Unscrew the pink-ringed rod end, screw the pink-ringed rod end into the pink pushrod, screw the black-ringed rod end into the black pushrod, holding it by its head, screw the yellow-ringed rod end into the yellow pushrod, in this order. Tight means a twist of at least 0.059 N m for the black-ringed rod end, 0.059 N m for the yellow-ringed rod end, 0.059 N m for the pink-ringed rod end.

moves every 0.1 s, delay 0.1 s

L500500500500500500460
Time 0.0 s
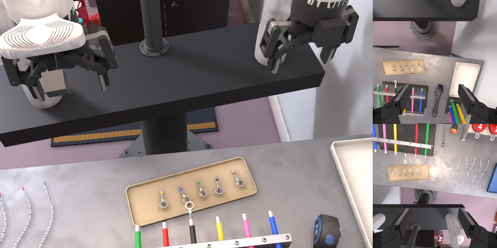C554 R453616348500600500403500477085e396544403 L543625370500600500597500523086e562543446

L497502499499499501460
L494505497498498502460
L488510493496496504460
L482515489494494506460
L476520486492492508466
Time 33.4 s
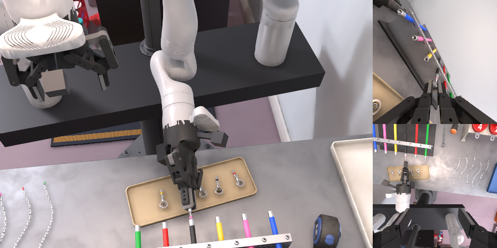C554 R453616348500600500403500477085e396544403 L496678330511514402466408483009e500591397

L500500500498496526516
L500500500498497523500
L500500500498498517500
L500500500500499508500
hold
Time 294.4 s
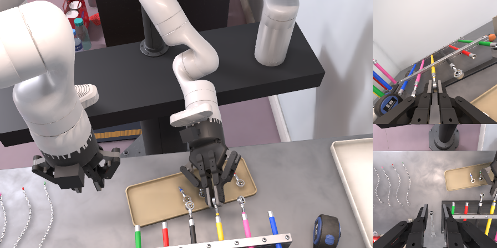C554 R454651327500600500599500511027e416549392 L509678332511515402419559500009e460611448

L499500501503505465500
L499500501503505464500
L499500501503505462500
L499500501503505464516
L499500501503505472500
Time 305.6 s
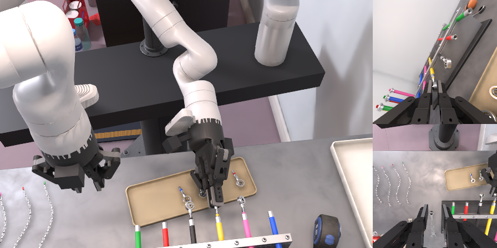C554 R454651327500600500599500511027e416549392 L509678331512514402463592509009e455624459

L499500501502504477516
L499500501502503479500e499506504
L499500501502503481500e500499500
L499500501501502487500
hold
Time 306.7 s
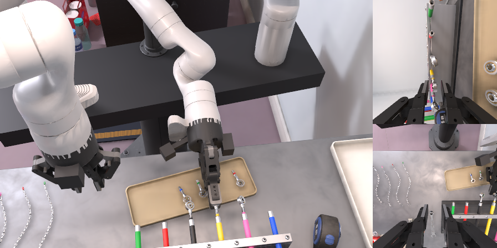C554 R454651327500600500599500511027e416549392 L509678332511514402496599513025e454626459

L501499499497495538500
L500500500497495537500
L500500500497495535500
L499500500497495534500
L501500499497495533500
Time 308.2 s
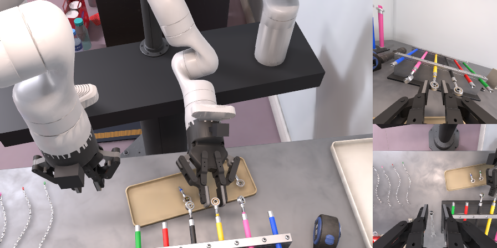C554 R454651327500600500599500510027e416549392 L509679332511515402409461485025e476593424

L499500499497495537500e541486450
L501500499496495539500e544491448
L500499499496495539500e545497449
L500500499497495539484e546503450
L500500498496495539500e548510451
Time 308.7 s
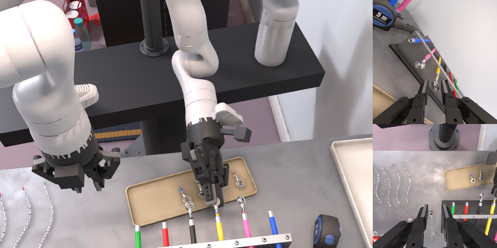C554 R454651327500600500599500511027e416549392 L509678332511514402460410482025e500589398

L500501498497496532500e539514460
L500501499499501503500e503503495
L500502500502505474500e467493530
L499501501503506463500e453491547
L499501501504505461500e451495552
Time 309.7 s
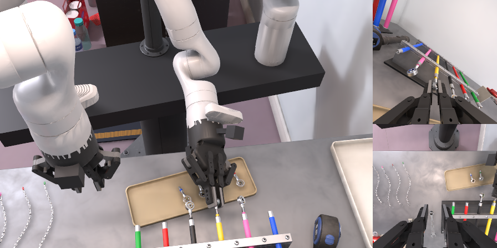C554 R454651327500600501599500511027e416549392 L509678331510514402413453484009e473595428

L500500502503504467500e471527543
L500500502503504468500e481521531
L500500502503504468500
L500500502503505467500
L500500502503505466500
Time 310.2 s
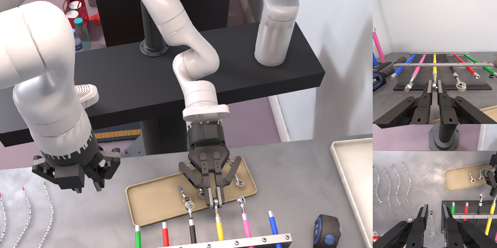C554 R454651327500600501599500511027e416549392 L509678331511515402401513491009e462606443

L500500502503505466500
L500500502503505465500
L500500502503505464500
L500500502503505463500
L500500502503505463500
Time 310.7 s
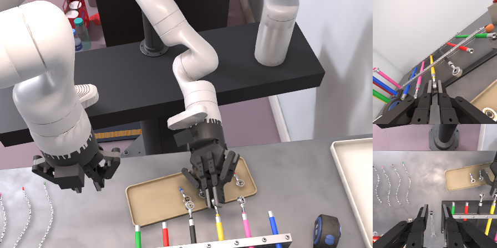C554 R454651327500600500599500511027e416549392 L509678331511515402429571503009e457618454

L500500502502505468500
L500500502502504474500
L500500502502503476500
L499500502502503476516e497515511
L499500502502503478500e499504504
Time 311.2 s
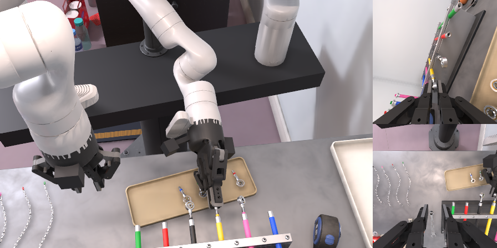C554 R454651327500600500599500511027e416549392 L509678331512514402476596511009e454629461

L499500502502503480500e500501502
L499500502502502487500e500502502
hold
hold
hold
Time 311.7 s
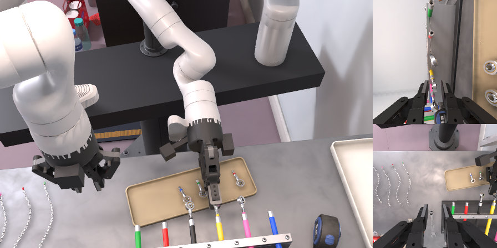C554 R454651327500600500599500511027e416549392 L509678332511514402499599514025e453629462

hold
L500500500
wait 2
L500500500498498517500
L500500500497496533500e507468478
L501500499497495537500e510464474
L500500499497495536500e510470477
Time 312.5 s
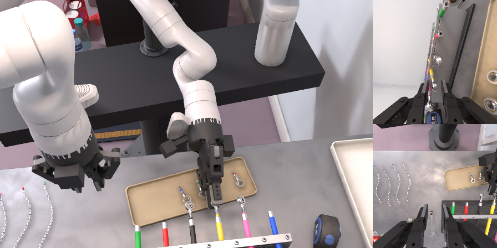C554 R454651327500600500599500511027e416549392 L509678332511514402467594510025e456619455

L500500500497495535500
L500500500497495534500
L500500500497495533500
L500500499497496532500
L500500499497496532500
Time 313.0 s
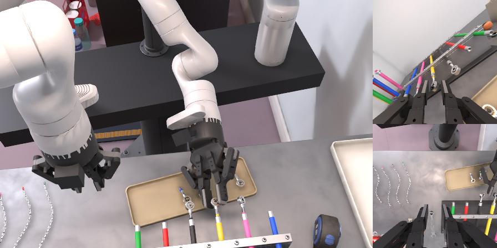C554 R454651327500600500599500511027e416549392 L509678332511515402416554498025e462606444

L501501500497495532500e517478473
L500500500497495534500e527470459
L500500499497495537500e536469449
L500500499497495539500e541474445
L500500499496495540500e543481445
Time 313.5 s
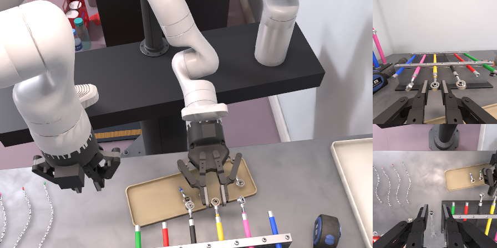C554 R454651327500600500599500511027e416549392 L508679332511515402401489488025e478592422

L500500499496495540500e544488446
L499500499497495539500e545494449
L500500498497495538500e545500451
L500500498497496534500e537505461
L500501499497496531500e523507475
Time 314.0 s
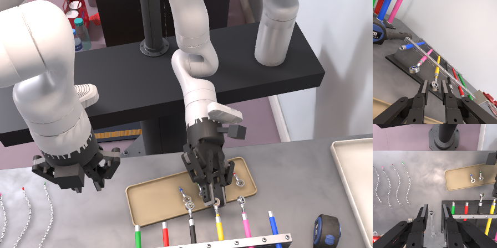C554 R454651327500600500599500511027e416549392 L509678332511515402438424482025e502589397

L500501500497496529484e516507482
L500501500497496532500e526511473
L500501499497496536500e540518462
L501501499498498516500e518509482
L500500499501503484500e477492519
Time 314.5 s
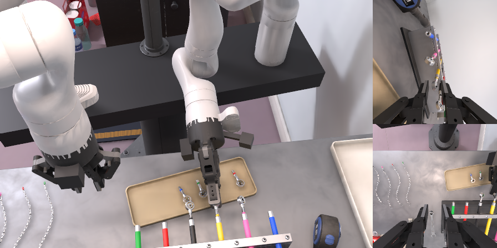C554 R454651327500600500599500510027e416549392 L509678332511515402493401485024e515594385

L499501501503505466500e454484542
L500501501504505461497e450487549
L500501501504505460500e451493552
L500501501504505461500e452500553
L500501501504505461500e453507554
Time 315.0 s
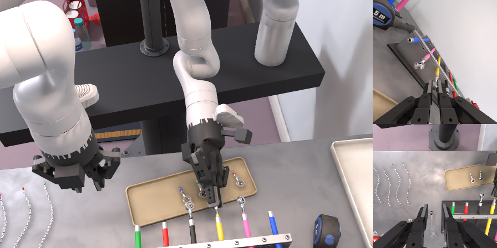C554 R454651327500600501599500511027e416549392 L509678331510514402435426483009e489589410

L500501501504505461500e454514555
L500501501504505461500e456522557
L500501501504505461500e458531557
L500501501503505463500e467530546
L500500501503505466500e480523530
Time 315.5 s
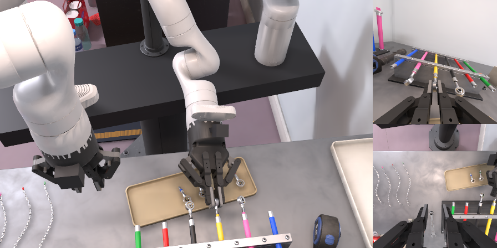C554 R454651327500600501599500511027e416549392 L509678331511515402401490488009e467601437

L500500501503504468500
L500500501503504468500
L500500501503505467500
L500501501503505467500
L500501501502505466500
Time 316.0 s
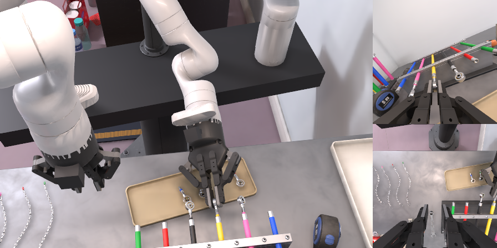C554 R454651327500600500599500511027e416549392 L509678331511515402414550498009e460610448

L500501501503505465500
L500501501503505464500
L500501501503505463500
L500501501504505462500
L500501501504505466516
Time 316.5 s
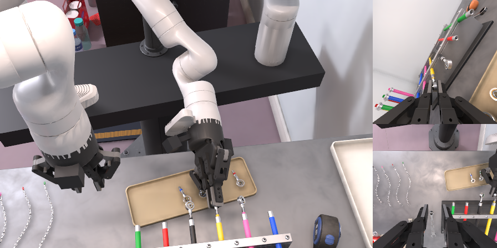C554 R454651327500600500599500511027e416549392 L509678331512514402466594509009e454625459

L500501501503504474500
L500501501501503484500e498509505
Le500501500
L500499500500500499500
hold
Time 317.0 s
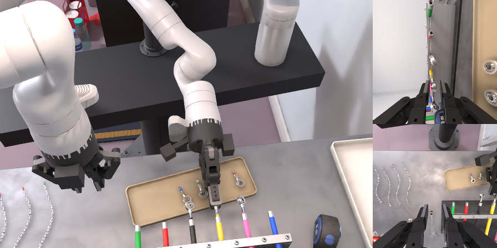C554 R454651327500600500599500511027e416549392 L509679332511514402499599514025e453630461

hold
hold
hold
L500500500499498517500
L500500500497496533500e508467479
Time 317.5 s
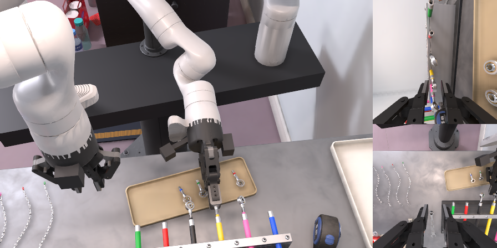C554 R454651327500600500599500511027e416549392 L508678332511514402489599513025e454627460

L501500499497494537500
L500500499497495537500
L500500500497495536500
L501500500497495534500
L500500499497496532500
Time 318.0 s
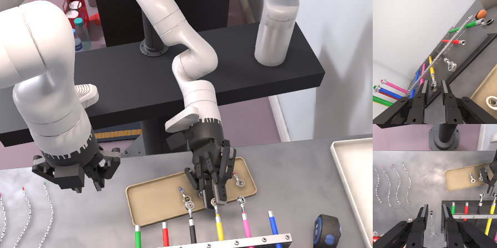C554 R454651327500600500599500511027e416549392 L509678332511515402427568502025e460610448

L500500499497496532500
L500500500497495532500
L500501500497495531500e516479474
L500500500497495534500e527471459
L501500499497495538500e536469449
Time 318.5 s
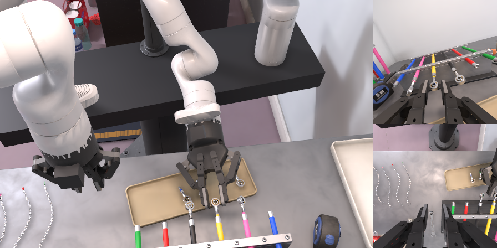C554 R454651327500600500599500511027e416549392 L509679332511515402401511490025e469598433

L500500499497495539500e541473445
L500500499496495540500e543481445
L499499499496495540500e544488446
L500500499496495539500e545494448
L500500498497495538500e545500451
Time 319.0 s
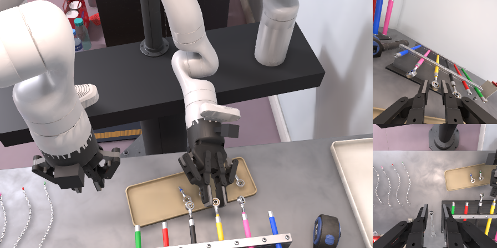C554 R454651327500600500599500511027e416549392 L509678332511514402423439482025e493589405

L500501498497496534500e537504461
L500500499497496530500e523506475
L500502500497497529484e516507482
L500501499497496533500e526511473
L500501500497495536500e541518462
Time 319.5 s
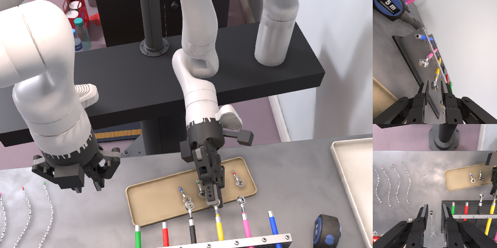C554 R454651327500600500599500511027e416549392 L509678332510515402476404483025e509591390

L500500499498498515500e518509483
L500501499501503484500e477493519
L499501500503506466500e454485542
L499501500504506461500e449488549
L499501501504506460500e450494551
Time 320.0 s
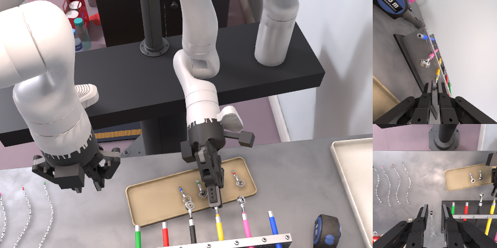C554 R454651327500600500599500511027e416549392 L509678331510514402453413483009e500589399

L499501501504506460500e451501553
L499501501504505461500e452508554
L500501501504505461500e454514556
L500501502504505461500e455522557
L500501502504505461500e457530558
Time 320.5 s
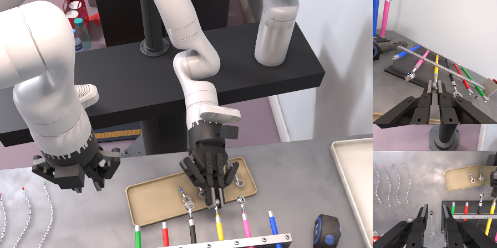C554 R454651327500600501599500511027e416549392 L509679331510515402406469486009e474595427

L500500502503505463500e467529548
L500499502503505466500e480522531
L500499502503504467500e486517523
L500499502502504467500
L499499502502505467500
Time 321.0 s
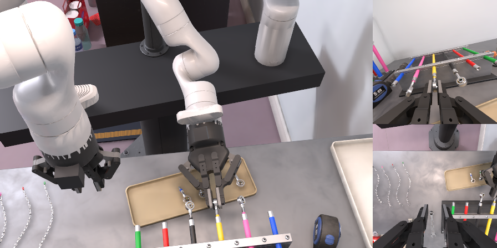C554 R454651327500600501599500511027e416549392 L509679331511515402406533494009e462607443

L499499502503505466500
L499499502503505465500
L499500502503505464500
L499500502503505464500
L499500502503506462500
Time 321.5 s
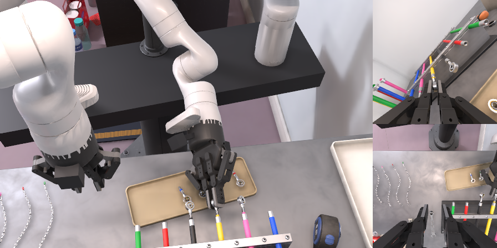C554 R454651327500600500599500511027e416549392 L509678331512514402445583506009e457618454

L499500502504506461500
L499500502503505465516
L499500502502504473500
L498500502502503483500e498510508
L498500502501501492500e500501503
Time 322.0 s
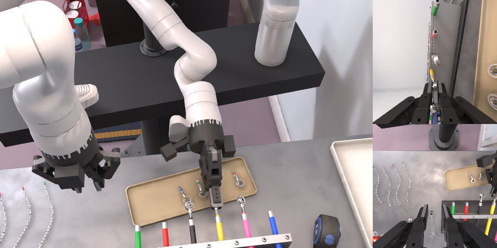C554 R454651327500600500599500511027e416549392 L509678331511514402497599514009e453630461

Le500499502
hold
hold
hold
hold
L500500500499498516500
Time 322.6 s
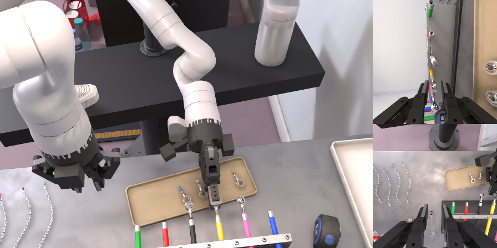C554 R454651327500600500599500511027e416549392 L509678331511514402499599514025e453630462

L500500500497496533500e508467479
L501500499497495538500
L501500499497495537500
L500500500497495535500
L500500500497495534500
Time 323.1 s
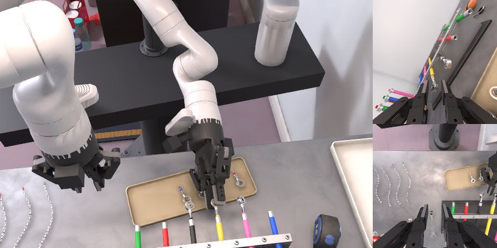C554 R454651327500600500599500511027e416549392 L509678331511514402442581505025e459613450

L500500499497495533500
L500500499497495532500
L499500500497496531500
L500501500497496531500e517479473
L501501500497495534500e527470459
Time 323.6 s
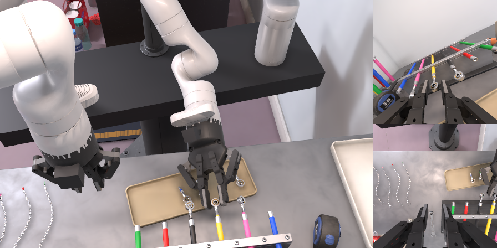C554 R454651327500600500599500511027e416549392 L509679331511514402405531494025e466602438

L500500499497495537500e536468449
L500499499497495540500e541473445
L500500499496495540500e543480445
L500500499496495540500e545488446
L499500499496495539500e545494449
